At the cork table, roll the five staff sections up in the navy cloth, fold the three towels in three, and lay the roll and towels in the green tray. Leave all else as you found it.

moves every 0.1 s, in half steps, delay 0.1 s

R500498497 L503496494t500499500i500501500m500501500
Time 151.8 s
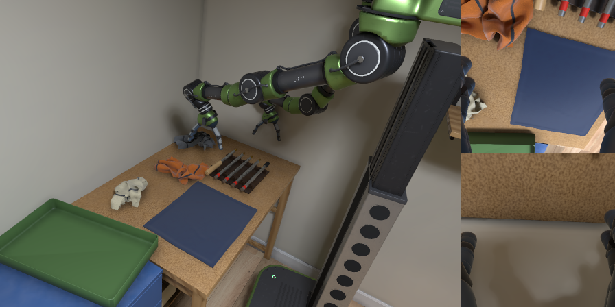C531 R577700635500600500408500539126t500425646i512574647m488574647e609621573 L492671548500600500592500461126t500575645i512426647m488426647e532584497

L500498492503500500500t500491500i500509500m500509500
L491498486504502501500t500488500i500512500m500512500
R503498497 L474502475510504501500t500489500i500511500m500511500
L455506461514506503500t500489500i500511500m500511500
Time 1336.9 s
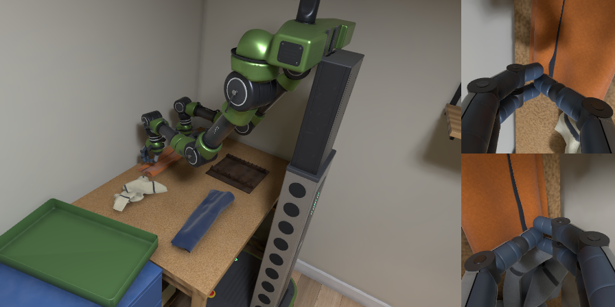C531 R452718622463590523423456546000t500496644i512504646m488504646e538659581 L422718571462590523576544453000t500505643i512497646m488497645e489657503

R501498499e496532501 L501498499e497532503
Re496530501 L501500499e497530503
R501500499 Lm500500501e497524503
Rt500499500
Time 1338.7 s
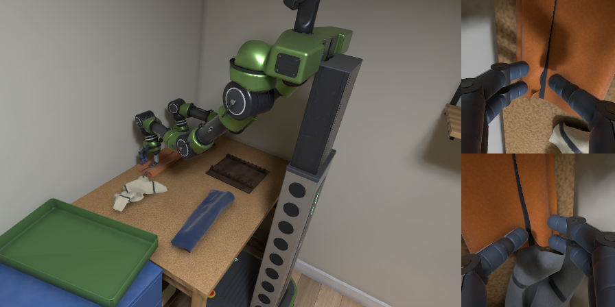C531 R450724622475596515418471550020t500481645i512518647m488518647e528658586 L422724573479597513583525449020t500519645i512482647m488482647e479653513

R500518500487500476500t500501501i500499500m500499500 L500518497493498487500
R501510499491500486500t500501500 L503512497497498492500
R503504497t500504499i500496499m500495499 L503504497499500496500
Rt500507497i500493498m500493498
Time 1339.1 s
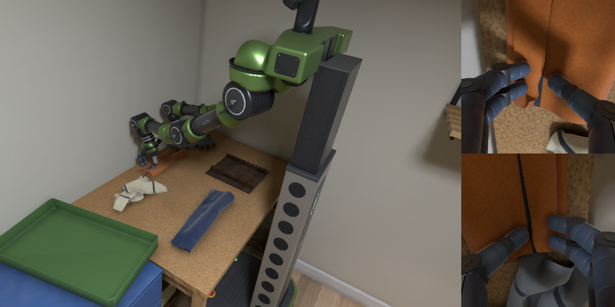C531 R450728622489599507415487551019t500482645i512518647m488517647e517647591 L422728573487599508585515449018t500518645i512484646m488482647e472644519

R503502497500500500500t500505498i500495498m500495498
Rt500502499i500498499m500498499 L501502499t500501501
R501500499t500499501
Rt500498502i500502501m500501501
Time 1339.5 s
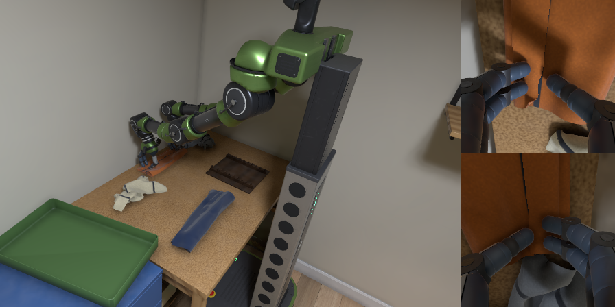C531 R450728622490599506415488551008t500487643i512512645m488512645e516646592 L422728573488599507585514449017t500518645i512484646m488482647e472643519

Rt500497502
Rt500503500i500498500m500497500 L503502497t500496500i500504500m500506499
R506500497t500511496i500490497m500490497 L506502497
R507500496t500518491i500484494m500485494 L508502494t500495500
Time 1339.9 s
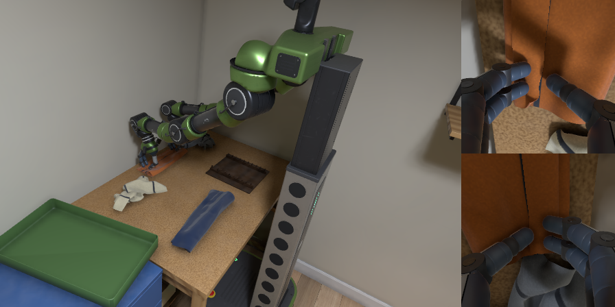C531 R450728622490599506415488551007t500488644i512512645m488511646e516646592 L422728573489599507585514449014t500516645i512485646m488485647e471643520

R510500496t500517491i500485494m500485493 L508502494t500496500i500504500m500505500
R511498494t500512494i500490496m500487494 L508502494t500496500i500504500
R511500494m500490496 L508500494t500496500i500504500m500504500
R508498494i500491496 L508500494t500496500i500504500m500505500
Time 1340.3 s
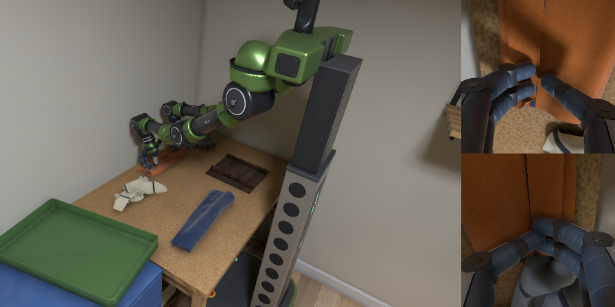C531 R451728621490599506415488551000t500498639i512503643m488503643e518648591 L423728573488599507585514449004t500511645i512490646m488490647e473645518

Rt500510495m500490496 Lt500496500i500504500m500505500
Rt500494506i500502504m500502504 Lt500496500i500504500m500505500
Lt500496500i500504500m500505500
Rt500496504i500500502m500499502 Lt500496500i500505500m500506499
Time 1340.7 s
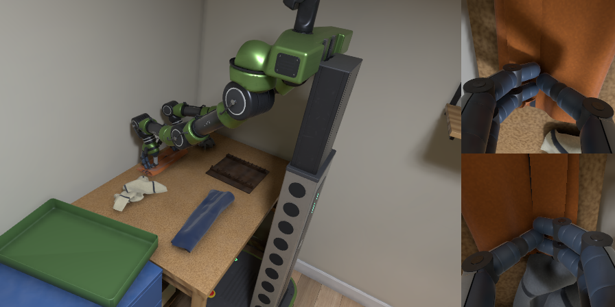C531 R452728621489599506415488551000t500496643i512504645m488503645e519649590 L424728572488599507585514449000t500506645i512494646m488495647e474647517

Rt500501502i500496501m500497501 L503500497t500496500i500505500m500505499
Rt500503501 Lt500499500i500501500m500502499
Ri500496500 Lt500491495i500508496m500509496
Rt500504499i500495498m500496499 Lt500482490i500515492m500516492
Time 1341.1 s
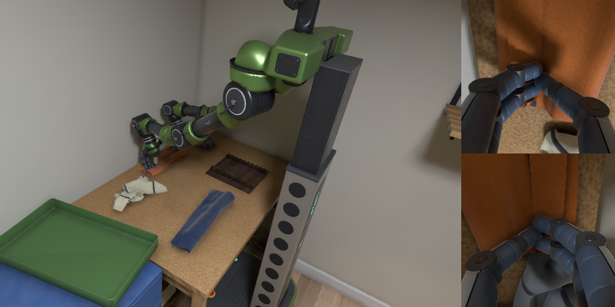C531 R452728621489599506415488551000t500495646i512504648m488502647e519649590 L424728572488599508585514449000t500505646i512495647m488496647e474647517

Rt500513493i500488494m500489495 Lt500477486i500519490m500521489
Rt500520488i500482490m500483491
Rt500522486i500480489m500481489 Lt500481488
Li500516491m500518490
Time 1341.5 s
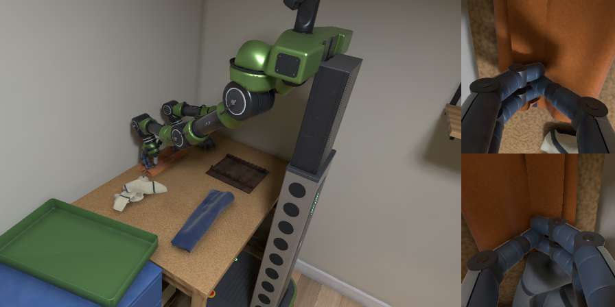C531 R451728621489599506415488551000t500499643i512501646m488501646e519649590 L424728572488599507585514449000t500501643i512498646m488499646e474647517

Rt500519488i500482490m500482490
Rt500519489
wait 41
R506494497e494486503 L503492497e496486504
R501498499500500500500e494494503 L503498497e496494504
hold
hold
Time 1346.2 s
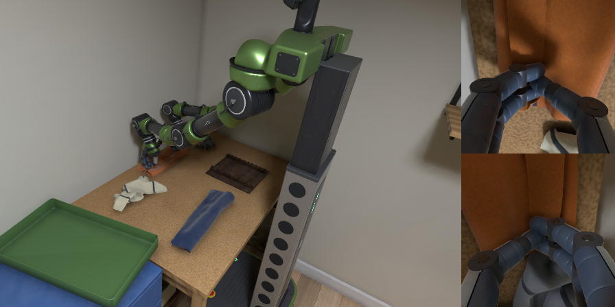C531 R452728621489599506415488551000t500499643i512500646m488500646e519649590 L424728572488599507585514449000t500501643i512498646m488499646e474647517

L501498499
hold
hold
Rm500483491
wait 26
L501498499
R503494497t500515491i500487493m500487493 L501494499t500486491i500512493m500513492
R501490499t500500497i500501497m500501497 L501488499t500500498i500499498m500500498
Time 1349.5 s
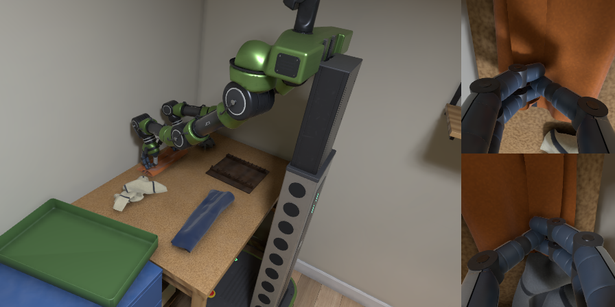C531 R451728621489599506415488551000t500499644i512500646m488500646e519649590 L424728572488599507585514449000t500501643i512498646m488499646e474647517

R501490499501500501500t500485501i500513499m500516500 L499486499t500516502i500486501m500487500
R500492500t500481502i500513500 L497488500t500519502i500485501m500482501
R500494500503500503500i500517502m500516502 Li500485501
R500496500
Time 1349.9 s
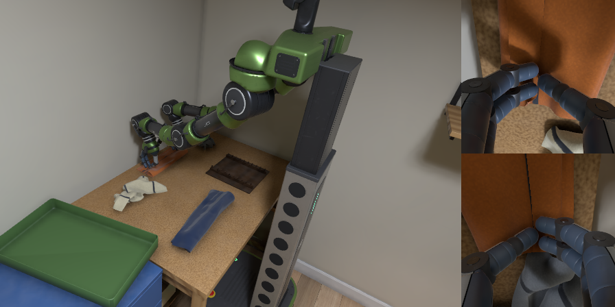C531 R451727621489599507415487551005t500487644i512509645m488510645e519650590 L424727573488599507585514449007t500513645i512489646m488490646e474647517

hold
hold
hold
Rm500501500
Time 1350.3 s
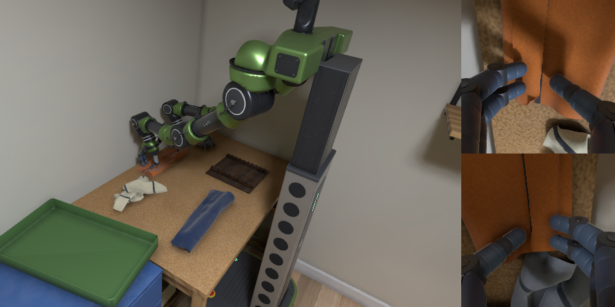C531 R451727621488599508415486551024t500479645i512520647m488520647e520650590 L423726573488599507585514449023t500521645i512480646m488480647e474647517

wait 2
R503502497 L501502499
R504506499 L501506499
R504508499 L501508499
R501506499 L503508497
R503504497
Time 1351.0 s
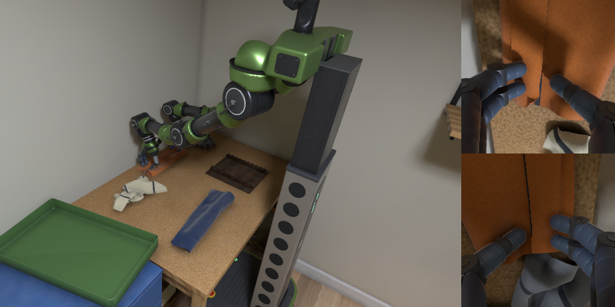C531 R451728621488599508415486551024t500479645i512520647m488520647e520650590 L423728573488599507585514449023t500520645i512480646m488480647e473646518

Lt500501501
Lt500502501
R501504499t500499501
hold
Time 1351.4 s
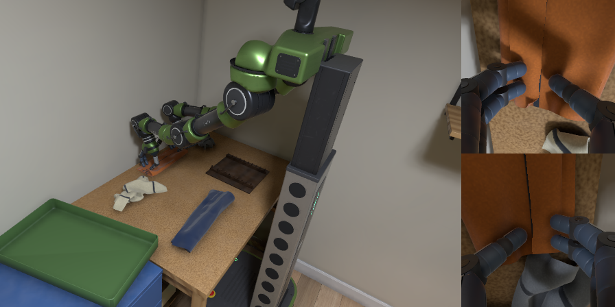C531 R451728621488599508415486551023t500480645i512520647m488520647e519650590 L423728573488599507585514449023t500520645i512480646m488480647e473646518

Rt500498501 Lt500503501
Rt500498501
Rt500504501i500495500m500495500 L501504499t500497501i500504501m500506500
R503508500 L501506499
Rt500505500i500495500m500495500 Lt500496500i500504500
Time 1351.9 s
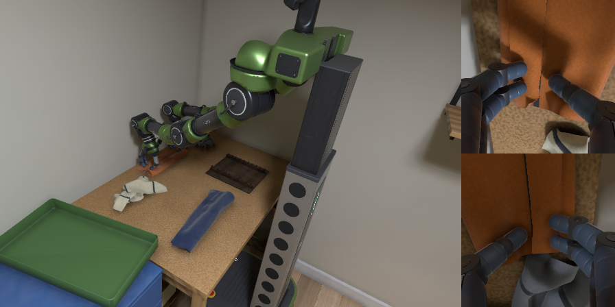C531 R451728621488599508415486551020t500481646i512518647m488518647e519649590 L424728573488599507585514449020t500519645i512481647m488483647e473646518

Rt500501500i500495500m500495500 Lt500495500i500506500m500506500
Rt500499500i500495500m500495500 Lt500495500i500506500m500506500
Ri500495500m500495500 Li500505500m500506500
R500508500i500494500m500494500 Lt500496500i500506499m500506499
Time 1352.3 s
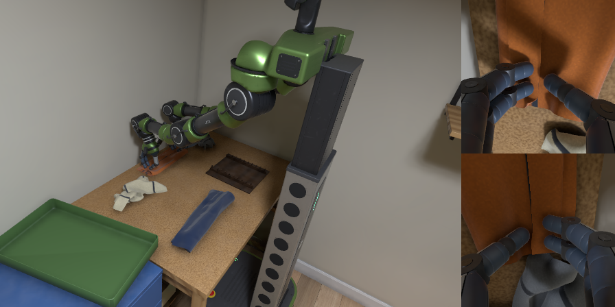C531 R451728621488599507415486551012t500482645i512512647m488512647e519649590 L424728572489599507585514449007t500513645i512488647m488490647e473645518

Ri500494500m500494500 Lt500501500i500506499m500506499
Ri500494500m500494500 Li500505500m500506500
Ri500494499m500494499 Li500504500m500505500
Ri500494499m500493499 Li500504500m500505500
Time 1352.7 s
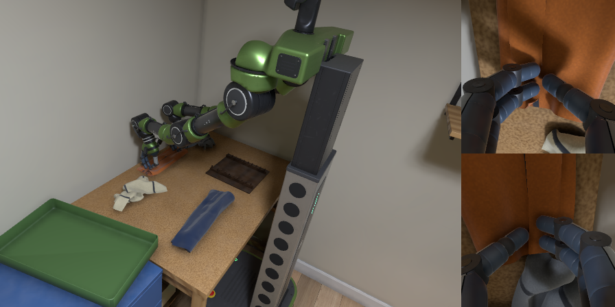C531 R451728621489599507415486551008t500481645i512506647m488507647e519649590 L424728573488599507585514449002t500513645i512494647m488495647e473645518

Rt500504499i500497498m500495498 Lt500502501i500505500
Rt500513495i500492496m500490495 Li500505500
Rt500521491i500486493m500485492 Lt500493497i500506497m500507496
Rt500519491i500486493m500485492 Lt500484493i500511493m500514493
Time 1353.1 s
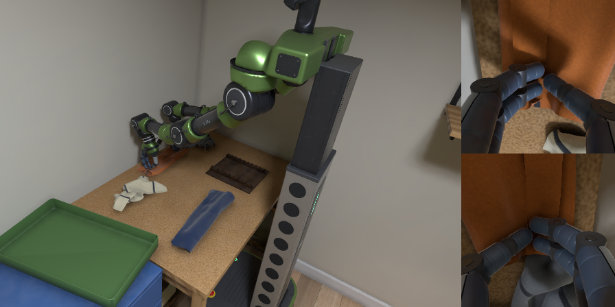C531 R451728621488599508415486551000t500489643i512499644m488499644e519649590 L423728573488599507585514449000t500514645i512498647m488499647e473645518

Lt500478489i500515491m500517490
Ri500489494 Lt500482491i500512493
Rt500513494 Lt500485492m500514492
hold
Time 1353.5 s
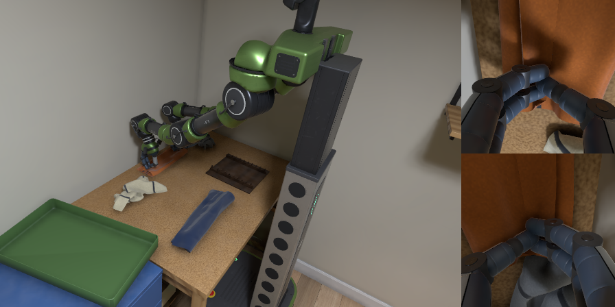C531 R451729621488599508415486551000t500492641i512496643m488497643e519649590 L423729573488599507585514449000t500506642i512502644m488503645e473645518

hold
Rm500488494
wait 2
R506500497500500503500 L503500497501500501500
R507498496501500504500 L504498496503500506500
R508494494506500511500i500488494 L507494496506500511500
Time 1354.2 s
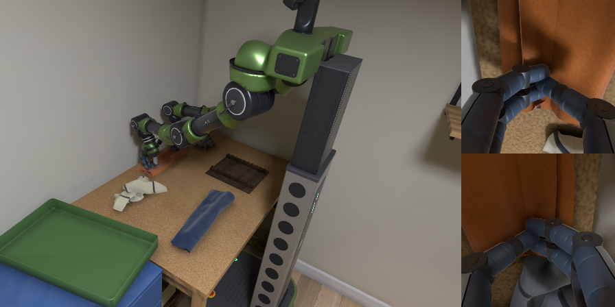C531 R451728621487599508415485551000t500492641i512497643m488497644e519650590 L423729573488599508585515449000t500506642i512502644m488503645e473646518

R511490494510500516500 L508488494509500517500
R514484491513500521500 L510482493514500523500
R514478491514500525500t500514493 L511478491517500525500
R516476490516500527500m500488493 L514476491517500528500
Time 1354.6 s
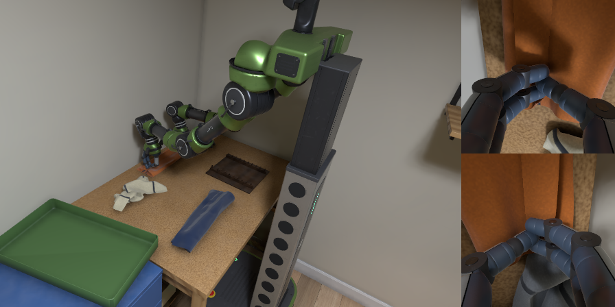C531 R452727620478597513417474550000t500492642i512496644m488496644e527657586 L424727572478597513582526450000t500506642i512502644m488503644e480654512

R516474490516500527500 L514474491516500527500
R514474491514500525500 L514474491514500525500
R511476491514500523500 L511476491514500523500t500488494i500509495m500508494
R510482493511500517500t500512495i500492495m500492495 L508480494511500517500t500494497i500504498m500503497
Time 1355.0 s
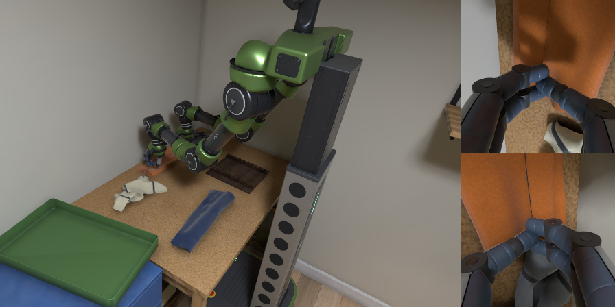C531 R454722619463590522423457547000t500492642i512496644m488496644e539666580 L426722571463590522577543453000t500506642i512502644m488503644e490664504

R508486494507500513500t500505498i500497498m500497498 L507486496509500511500t500501500i500499500m500498499
Rt500499500i500502500m500502500 Lt500506502i500496502m500496502
Rt500494502i500506502m500505502
Rt500495502
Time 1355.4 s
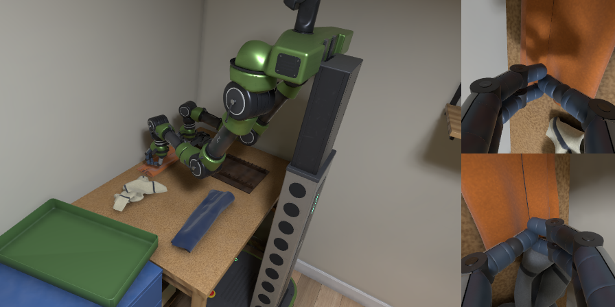C531 R455720619457587525426450545000t500491642i512499644m488499644e545669577 L427720571457587526574550455000t500510643i512499645m488499645e494667499

Lt500498499i500501499m500502499
Rt500502499i500498499m500499499 Lt500500502i500497501m500497501
Rt500501502i500502501m500503501
Lt500500502m500497501
Rt500501502m500503501 Lt500496500i500499500m500499500
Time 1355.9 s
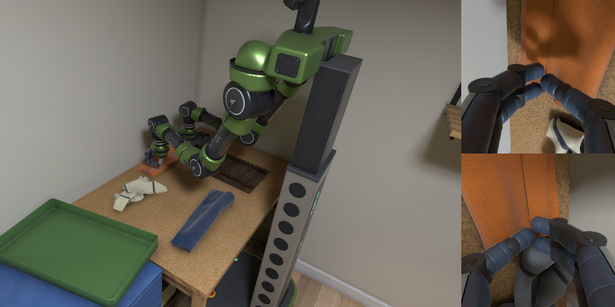C531 R455720619457587525426450545000t500488644i512502646m488501645e545669577 L427720571457587526574550455000t500511645i512497646m488497646e495667499

Rt500504500 L500500500t500495500
Rt500505500 Lt500495500
Rt500505500 Lt500495497i500505498m500505498
Rt500506497i500495498m500495498 Lt500487493i500511495m500511495
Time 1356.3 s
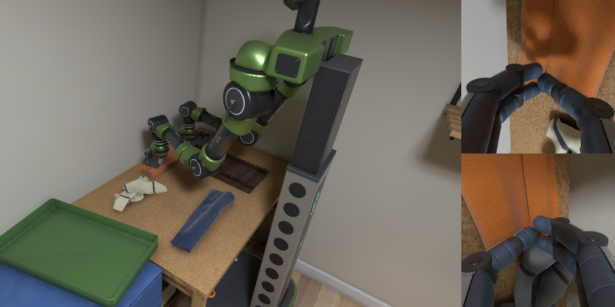C531 R455720619457587525426450545000t500491645i512504647m488504646e545669577 L426720571457587526574550455000t500507646i512496646m488496647e494667499

Rt500514492i500488494m500488494 Lt500481488i500517491m500517491
Rt500520487i500483490m500483491 Lt500486492i500512494m500512494
R503498497t500513493i500489494m500489495 L503498497t500494497i500506498m500506497
R504498493t500506498i500495498m500495498 L506498497t500501500i500500501m500499500
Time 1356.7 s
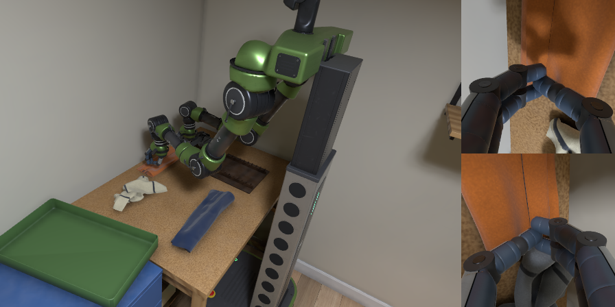C531 R455720619457587525426450545000t500497643i512501645m488501645e545669577 L426720571457587526574550455000t500503643i512499645m488499645e494667499

R507500487501500501500t500499501i500501501m500500501 L510500493t500502501i500499501m500499501
R511500480t500498501i500501501m500501501 L517500489501500501500i500499500m500499500
R515500476503500503500i500501500m500501500 L523500486501500504500
R518502473 L525502483
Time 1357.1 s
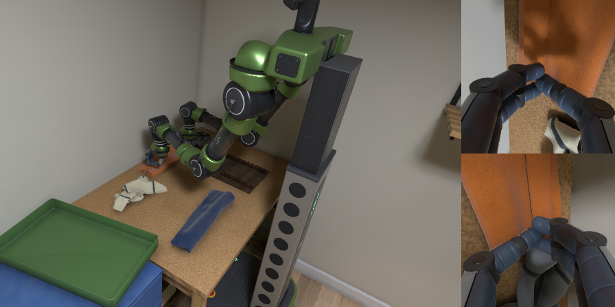C531 R456720617457586526426450545000t500494644i512502646m488502646e546670576 L428720570457587526574550455000t500506644i512498646m488498646e495668498

R517504474503500503500 L523504486501500504500
R514506480 L518506487
R511514486 L513510493m500501500
R507522493i500499500m500499500 L508520494i500501500
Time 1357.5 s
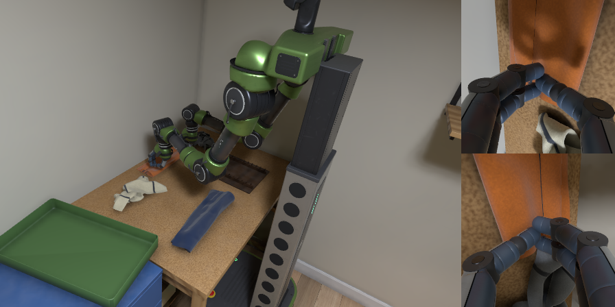C531 R459721613456585527427448544000t500494644i512503646m488503646e550672574 L431721568455585527573552456000t500506644i512497646m488497646e499670495

R504528496499500499500 L506528497499500499500
R506532497497500497500 L504532496499500496500t500499500
R510526496497500497500t500504498i500495498m500495498 L508528494499500496500
R517518491t500512494i500488495m500489495 L516518490
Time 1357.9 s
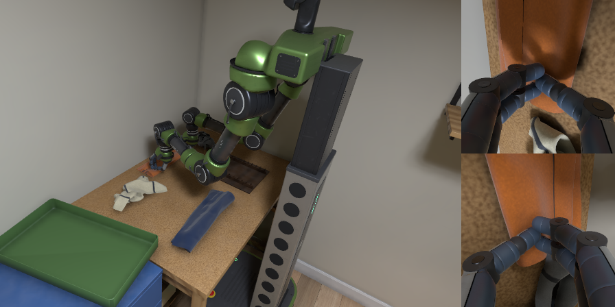C531 R460726612456586526426449544000t500494644i512502646m488502646e551672573 L432726567456586526574551455000t500506644i512498646m488497646e500670494

R524510484t500519489i500482491m500483491 L523510486t500492497i500508497m500508497
R530508481 L528504483t500485492i500514493m500515493
R530504481 L530502481t500482489i500516491m500517491
R524498484 L525498486i500516491
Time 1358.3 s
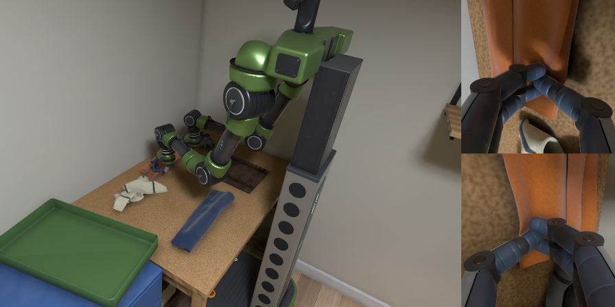C531 R463728610457586526426450545000t500497642i512499645m488500645e554673572 L435728565457586526574550455000t500504643i512499646m488499646e502671492

R517488489503500503500 L518490490500500503500i500515492
R510478493504500504500 L513478493503500506500
R506470497504500507500 L504470496504500507500
R499468501 L499468499504500507500
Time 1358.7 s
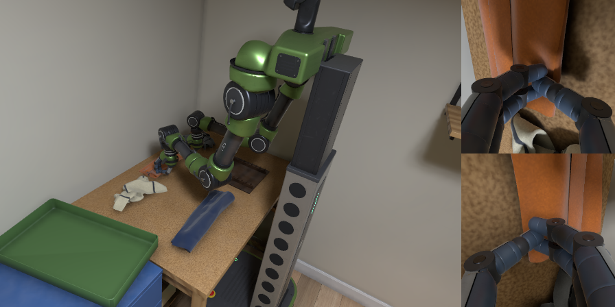C531 R466726608456585527427448544000t500497642i512499645m488500645e559674570 L439726563455585527573552456000t500502642i512500645m488500645e505673489

R493472504503500506500 L492472503i500514492m500515492
R489476506 L489476506501500504500
R489480506503500503500i500487492m500487492 L487480507503500503500
R490486504t500510494i500492495m500492495 L490486507i500513492m500513492
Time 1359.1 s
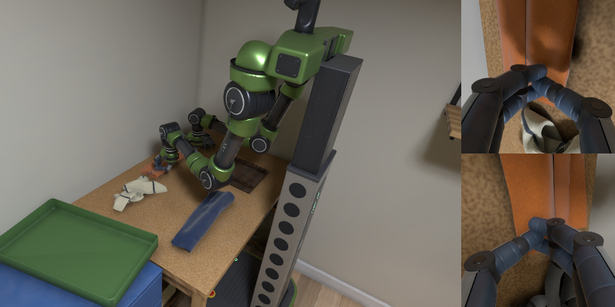C531 R465722609453584528428445543000t500497642i512499645m488500645e559674570 L438722564453584528572555456000t500502642i512500645m488500645e505673489

R494490503501500501500t500504498i500497498m500497498 L494492503501500501500
Rt500498501i500502500m500502500 L499494501t500486493i500511494m500511494
Rt500497501i500503500m500502500 Lt500493497i500506497m500506497
Rt500497501m500502501 Lt500499499i500501499m500501499
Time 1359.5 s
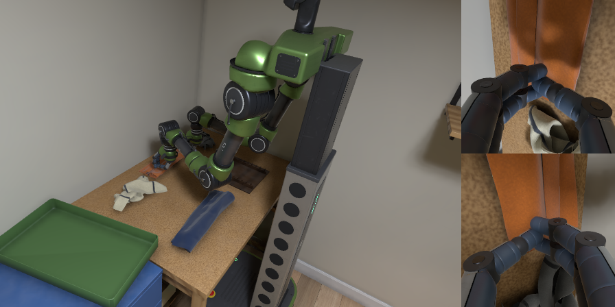C531 R463720610452583529429444543000t500496643i512501646m488502645e558674570 L436720565452583529571556457000t500502642i512500645m488500645e505673489

Ri500501500 Lt500503501i500497501m500497501
Lt500503501
hold
R501492499e500492500 L501492499e499492501
R501478499e500478500 L501478499e499478501
R501460499m500499499e499462501 L501460499e499462501
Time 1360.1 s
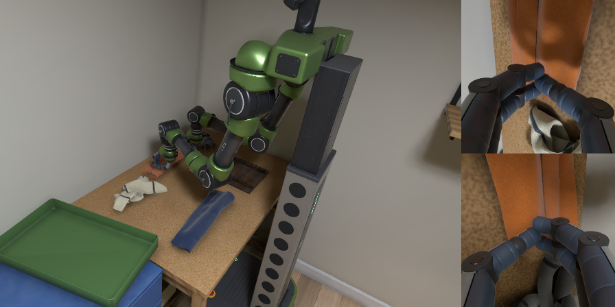C531 R463719610452583529429444543000t500494644i512503646m488503646e558673570 L436719565452583529571556457000t500505643i512497646m488497646e504672489

R501444499e499452501 L501444499e499452501
R501436499e497448500 L501436499e497448503
R501438499t500500501i500499500e499448501 L501438499e497448503
R501444499m500499500e499448501 L501444499e499448501
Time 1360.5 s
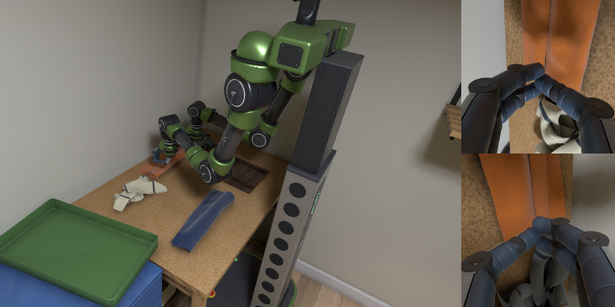C531 R463712610452583529429444543000t500494644i512503646m488503646e558667570 L436712565452583529571556457000t500505643i512497646m488497646e504665490

R501448499e499448501 L501448499e499448501
R501450499e499448501 L501450499e499448501
R501448499t500501500e499448501 L501448499e499448501
R501448499i500498500e499448501 L501448499e499448501
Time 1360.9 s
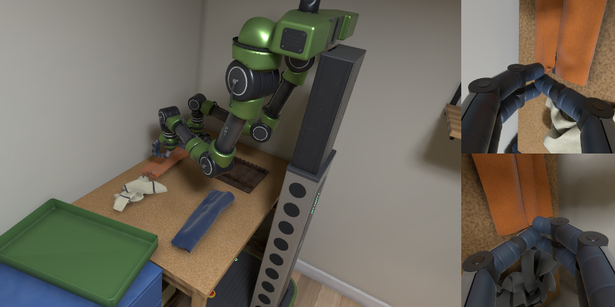C531 R463702610452583529429444543000t500494644i512503646m488503646e557658570 L436702565452583529571556457000t500505643i512497646m488497646e504657490

R501446499e499448501 L501446499e499448501
R501448499e499448501 L501448499e499448501
R501456499e500448500 L501458499e500448500
R501472499i500499499e500460500 L501472499e500458500
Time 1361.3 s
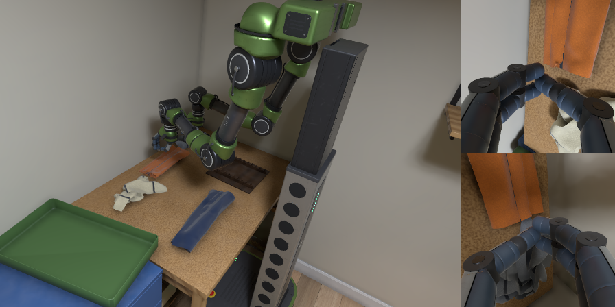C531 R463693610452583529429444543000t500494644i512503647m488503646e557649570 L436693565452583529571556457000t500505643i512497646m488497646e504648490

hold
hold
hold
hold
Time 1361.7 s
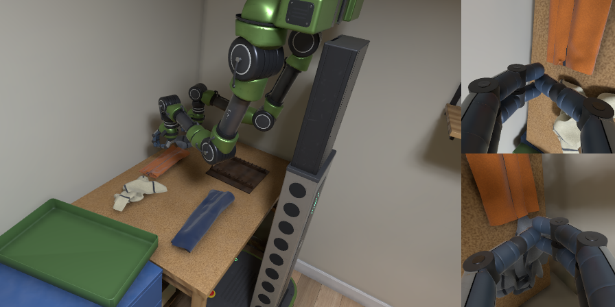C531 R463690610452583529429444543000t500494644i512503646m488503646e558644570 L436690565452583529571556457000t500505643i512497646m488497646e505643489

R504496493 L501496493t500503500i500498500m500498500
R506498483499500501500t500495500i500505500m500505500 L503496483503502500500t500515503i500485503m500486503
R510498467497498503500t500486501i500515501m500515501 L503496466507504499500t500529504i500464503m500465503
R514498452497496506500t500481501i500520500m500521500 L504494448508506497500t500538502i500462502m500462502
R518496436497496506500t500485500i500517500m500517500 L502492432510508496500t500533499i500466498m500465498
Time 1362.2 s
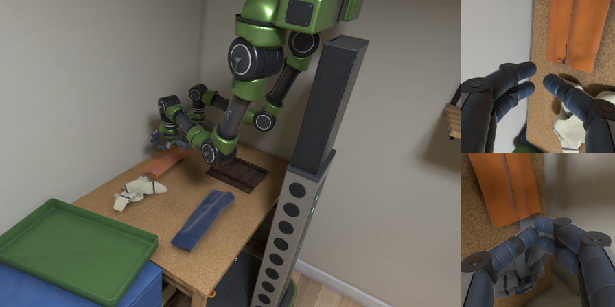C531 R464690607452583528429444543001t500489645i512508646m488508646e559644569 L436690563453583531571556457019t500519646i512483649m488484649e506643487

R521498425494496506500t500491500m500510500 L504492422511508494500
R521498419494494506500 L504492417514510494500
R521498419493494507500 L502492415514510494500
R522498421493494507500 L504492417513510496500t500501500m500499500
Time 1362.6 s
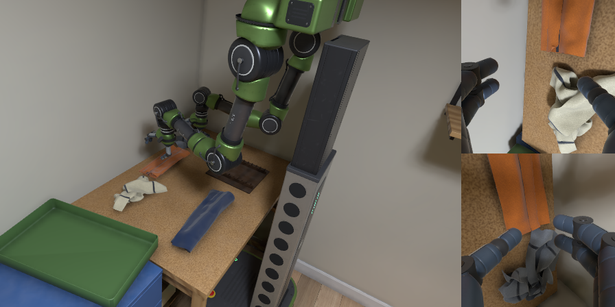C531 R467690596449582525430443543033t500474645i512524646m488524647e566646566 L437689551457582538570557457084t500551645i512451647m488450647e511646478

R522498421493494507500 L502492418513510496500
R522498421494494506500 L504492417513508496500
R522500421494494506500 L502492418513508496500
R522498426494494506500 L504492422513508496500
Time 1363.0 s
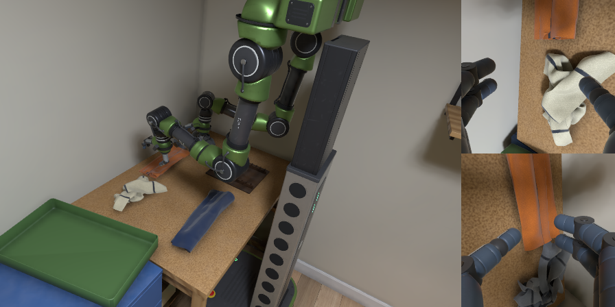C531 R470690582445581520431442542034t500474645i512524646m488525647e573647563 L437687537462579548570558458086t500552645i512449647m488449647e517647471

R519498435494494506500 L504492434511508497500
R514498452 L503494449507506499500
R510500467497498503500 L503496466506504500500
R506500483 L503498483
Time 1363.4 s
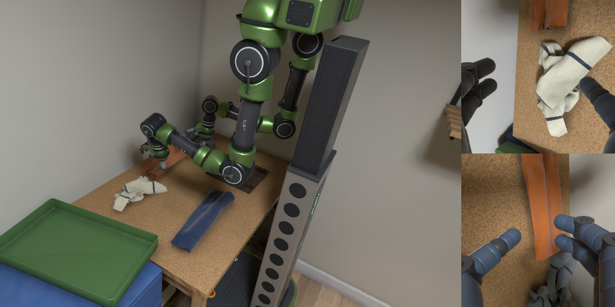C531 R473690569442580516431441542034t500474645i512524646m488525647e579647562 L438686524467577555569560459086t500552645i512449647m488449647e523647467

hold
hold
hold
R500502494499502499500t500501500i500499500m500499500 L499502496499498499500t500491500i500508500m500507500
R494506489497504497500t500505499i500496499m500496499 L494506492497494497500t500488500i500512500m500511500
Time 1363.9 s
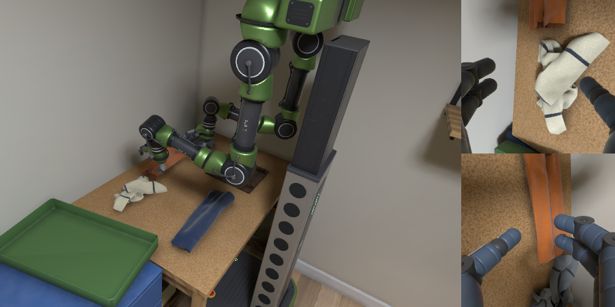C531 R474690568441579516431441542034t500474645i512524646m488525647e580647562 L438686523467576556568560459085t500552645i512449647m488449647e523647467

R486512477494510494500t500502500i500499500m500498500 L487516485496490496500t500488500i500512500m500511500
R479520468493514493500t500500501m500501500 L482524479494486494500t500488500i500512500m500511500
R473526456490518490500t500498501 L474532472491482492500t500488500i500512500m500512500
R469532449489522489500m500501500 L469536469490478490500t500488500i500512500m500512500
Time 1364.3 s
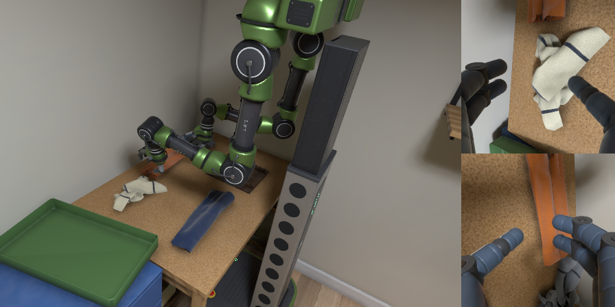C531 R472692565444581516432444547030t500476645i512523646m488523646e576647562 L436689520466578553572558461060t500538645i512462647m488461647e522647468

R466534446487524487500 L469538466489478489500t500497500i500506500m500508500
R466534446487524487500i500501500 L467538465489476489500t500493499i500505499m500505499
R466534446487524487500 L467540465489476489500t500496500i500503500m500504500
R466534446487522487500 L469540466487478487500t500494499i500505499m500505499
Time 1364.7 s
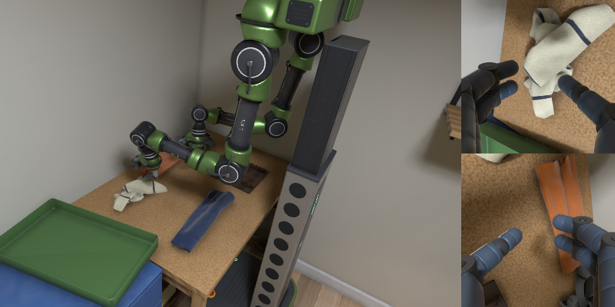C531 R465699555454587518436453561032t500475646i512523646m488524646e564646561 L429696514465584542581550469037t500527645i512473646m488473647e516647470

R466534446487524487500 L469540466487478487500t500487496i500512497m500512497
R466534446487524487500 L466538466489478486500t500497500i500502500m500503500
R466534446487524487500 L466538466487476485500t500504501i500498501m500498501
R466532446487524487500 L466538466487478485500
